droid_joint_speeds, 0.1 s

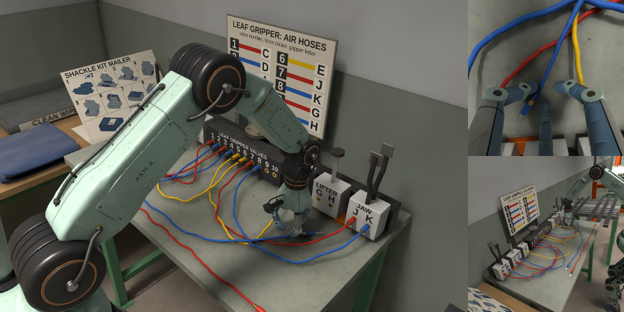R joints 6 41 92 1 41 -59, 530 -54 23, -1 0 -100, 61 79 -1, 30, tips 0 -24 146, 20 11 147, -20 11 147. Torso joints 290. Base. Camera -113 -495 752, 59 60 -54, 72 -70 0

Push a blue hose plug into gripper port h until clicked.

[0.00, -0.08, 0.00, 0.00, 0.09, 0.00, 0.78, 0.000, 0.000, 0.000, 0.000, 0.000, 0.000, 0.000, 0.000, 0.000, 0.000, 0.000, 0.000, 0.00]
